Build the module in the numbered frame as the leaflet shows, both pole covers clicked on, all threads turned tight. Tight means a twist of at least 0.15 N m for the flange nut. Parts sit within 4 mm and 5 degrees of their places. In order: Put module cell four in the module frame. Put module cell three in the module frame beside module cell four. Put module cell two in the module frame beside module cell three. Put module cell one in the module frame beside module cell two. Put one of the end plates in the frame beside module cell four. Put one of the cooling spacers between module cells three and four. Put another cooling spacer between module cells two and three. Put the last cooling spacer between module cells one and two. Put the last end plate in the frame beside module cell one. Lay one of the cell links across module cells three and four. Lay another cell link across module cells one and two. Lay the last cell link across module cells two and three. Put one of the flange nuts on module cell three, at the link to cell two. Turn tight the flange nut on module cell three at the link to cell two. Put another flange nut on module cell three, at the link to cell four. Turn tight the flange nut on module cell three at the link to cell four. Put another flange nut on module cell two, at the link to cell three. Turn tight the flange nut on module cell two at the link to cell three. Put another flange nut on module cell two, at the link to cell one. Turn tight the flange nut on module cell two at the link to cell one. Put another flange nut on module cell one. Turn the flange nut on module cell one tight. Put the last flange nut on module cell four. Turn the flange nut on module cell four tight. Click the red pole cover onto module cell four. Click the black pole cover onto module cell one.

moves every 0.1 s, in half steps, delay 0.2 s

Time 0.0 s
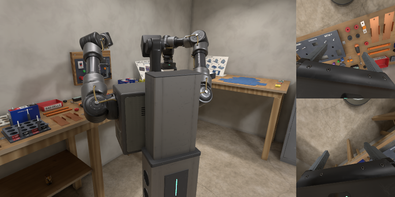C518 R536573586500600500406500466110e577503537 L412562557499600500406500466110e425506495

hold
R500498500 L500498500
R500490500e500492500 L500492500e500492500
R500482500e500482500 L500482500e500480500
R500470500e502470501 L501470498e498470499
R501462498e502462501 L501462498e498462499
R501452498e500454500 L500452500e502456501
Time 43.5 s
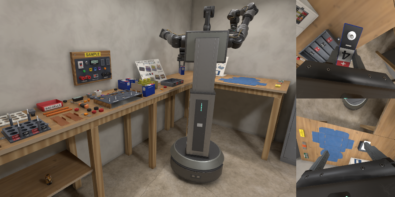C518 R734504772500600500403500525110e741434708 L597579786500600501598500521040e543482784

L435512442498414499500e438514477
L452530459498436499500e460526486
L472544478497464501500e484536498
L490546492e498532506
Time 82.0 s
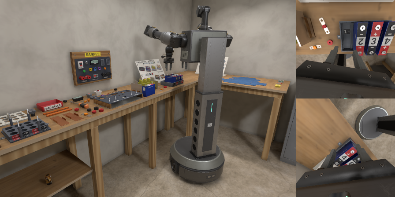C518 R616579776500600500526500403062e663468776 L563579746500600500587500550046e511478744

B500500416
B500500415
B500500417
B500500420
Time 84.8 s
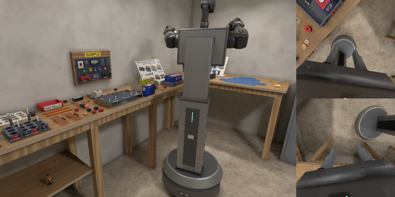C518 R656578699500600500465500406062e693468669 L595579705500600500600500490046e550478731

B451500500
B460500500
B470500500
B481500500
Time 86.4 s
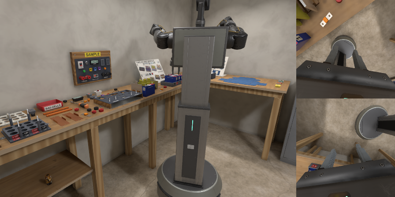C518 R622579683500600500485500401062e663468666 L561579676500600500599500512046e510478694

R498500499 B500500578
R498500499500498500500 L498500499 B500500582
R498500499 B500500584
B500500586
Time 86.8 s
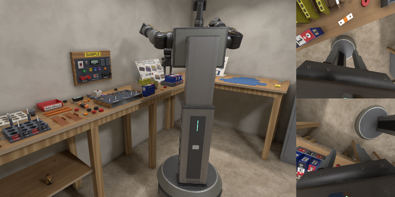C518 R597579688500600500506500400062e641468680 L540579669500600500595500533046e485478674

B500500587
B500500589
B500500588
B500500586
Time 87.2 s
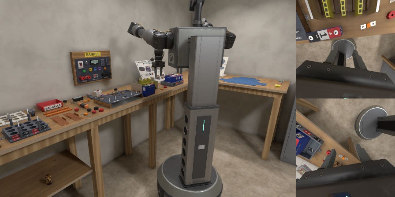C518 R565579687500600500535500406062e612468690 L515579652500600500582500557046e463478646

B500500585
B500500582
B500500579
B500500574
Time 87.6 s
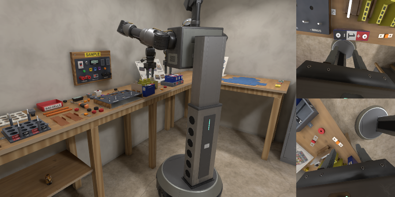C518 R541579679500600500554500416062e583468693 L500579635500600500568500574046e449478614

B500500570
R502500501 B500500565
L502500501 B500500558
R502500501 B500500550
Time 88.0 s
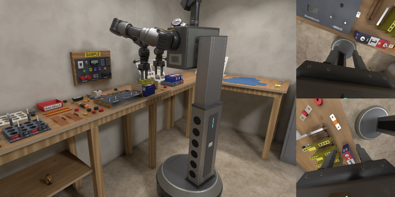C518 R520579667500600500570500429062e559468690 L488579615500600500551500586046e444478585

B500500543
B500500536
B500500529
R502500501 L501500503 B500500521
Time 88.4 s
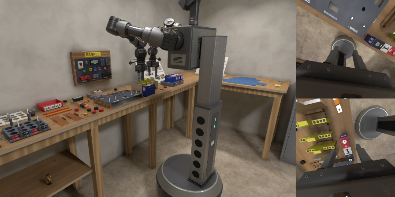C518 R506579656500600500580500440062e544468685 L483579600500600500537500593046e443478566

B500500513
R503500503500502500500
L501498503
hold
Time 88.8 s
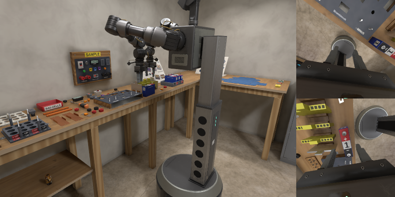C518 R503579653500600500583500444062e539468683 L482579595500600500533500594046e444478561

hold
hold
hold
R488512482500502500500
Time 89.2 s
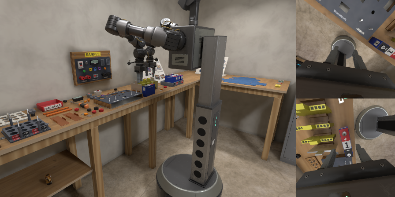C518 R503579653500600500582500443062e539468684 L482579596500600500533500594046e444478561

R477526467
R478542468499502502500
R488548482
R498536495
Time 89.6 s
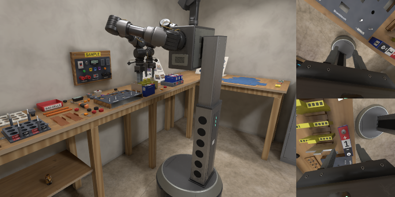C518 R500583649500600500582500442062e535473680 L482579596500600500533500594046e444478561

hold
hold
hold
hold
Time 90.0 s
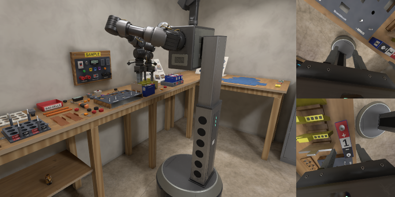C518 R500587648500600500581500442062e534477680 L482579596500600500533500594046e444478561

R500500500
hold
hold
hold
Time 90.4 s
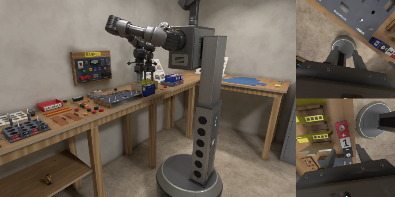C518 R500587648500600500581500442062e534477680 L482579596500600500533500594046e444478561

R504522501
R505546504501502498500
R505562504e491562512
R503560503e493564512
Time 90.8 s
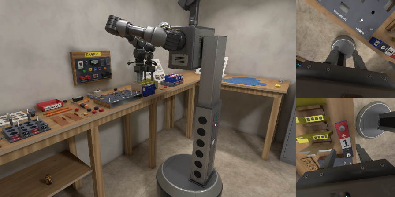C518 R500591648500600500581500442062e533480681 L482579596500600500533500594046e444478561

R502556501
R502548501
R500530500e500532506
hold
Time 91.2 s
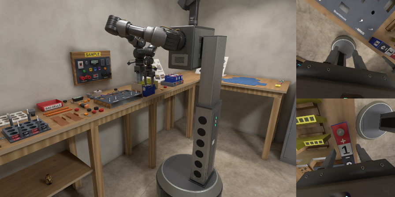C518 R501601649501600500581500441062e532491682 L482579596500600500533500594046e444478561

hold
R500500500500500500460
R500500500500500500460
R500500500500500500460
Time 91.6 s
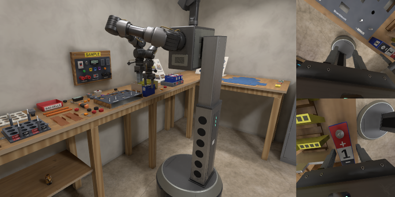C518 R500604649500600500581500441062e532493683 L482579596500600500533500594046e444478561

R500498500500500500460
R500500500500500500460
hold
hold
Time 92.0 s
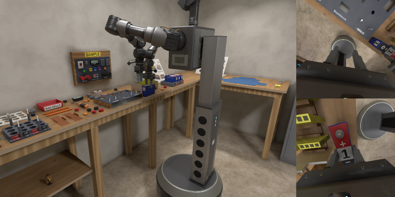C518 R501604649500600500581500441040e532493683 L482579596500600500533500594046e444478561

hold
R500472500
R502442501
R502400505499498502500
R513370512499492502500e534398518
R532366534499482502500e553392534
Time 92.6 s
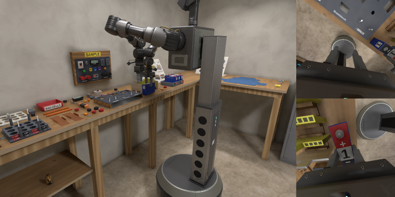C518 R501596649501600500581499442040e534487684 L482579596500600500533500594046e444478561

R554384560500470500500e572398550
R577426589500458500500e585428566
R587458606500448500500e596450577
R595482613500444500500e606486592
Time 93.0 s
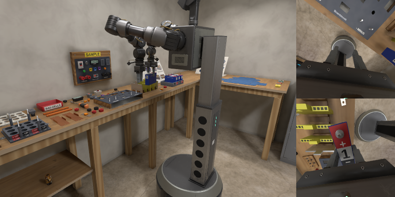C518 R509575659500600500590500457040e546469693 L482579596500600500533500594046e444478561

R596490611500444500500e612506592
R596494610500446500500e624524595
R594492609500446500500e631532587
R591492612500444500500e637536576
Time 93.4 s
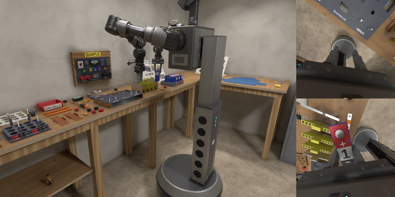C518 R529574683500600500600500498040e568469711 L482579596500600500533500594046e444478561

R587492617500444500500e637534561
R582494623500444500500e632530546
R574494627502444501500e619518530
R560492630502442501500e597510517
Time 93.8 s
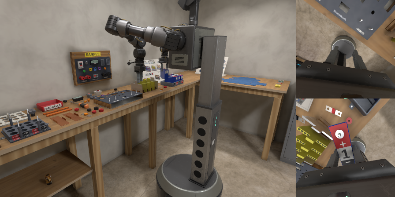C518 R544574703501600499595500530040e594476724 L482579596500600500533500594046e444478561

R546492633502444501500e577522513
R533498632500446500500e552524510
R524510624500452500500
R514534594502462501500e503538508
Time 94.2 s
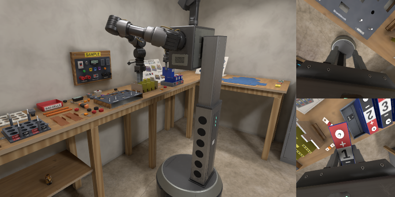C518 R554574728500600500578500563040e609480727 L482579596500600500533500594046e444478561

R507552559502476501500
R504560523
R500550506
R497528497
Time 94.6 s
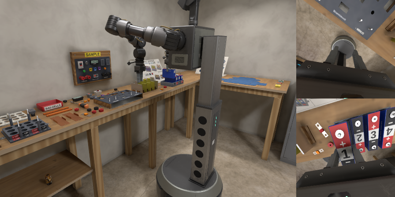C518 R557586743501600500565500576040e610488728 L482579596500600500533500594046e444478561

R497506497
hold
hold
hold
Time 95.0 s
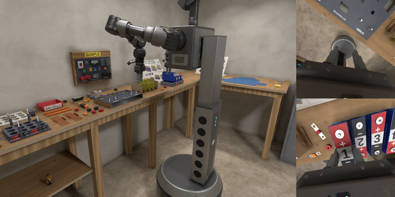C518 R556589743500600500565500576040e608491729 L482579596500600500533500594046e444478561

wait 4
R500488496
hold
hold
R500490496
hold
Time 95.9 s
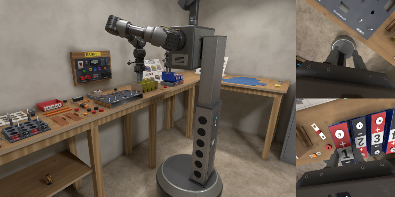C518 R556589742500600500565500576040e608490729 L482579596500600500533500594046e444478561

hold
R500500496502498505500
R500508494505498509500
R502512494506500507500e523522503
R501506496
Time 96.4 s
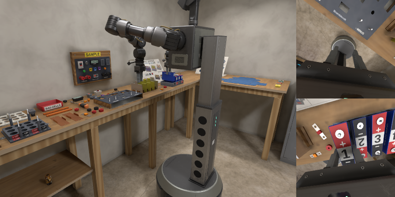C518 R556590742498600501564500577040e610491729 L482579596500600500533500594046e444478561

R502502494
R503496493
hold
R502494494
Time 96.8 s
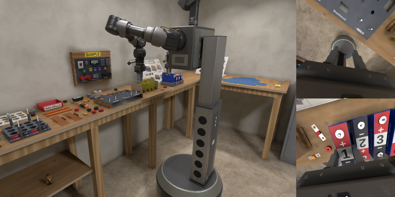C518 R556593742497600503565500576040e612494729 L482579596500600500533500594046e444478561

R501498496
R501506498498500499500
R498520499495500496500
R497530501494500493500
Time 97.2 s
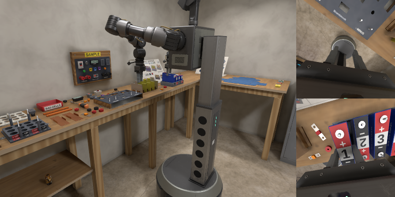C518 R556594742497600502565500576040e612495729 L482579596500600500533500594046e444478561

R497530501
R500526500
R501516496
R500508496
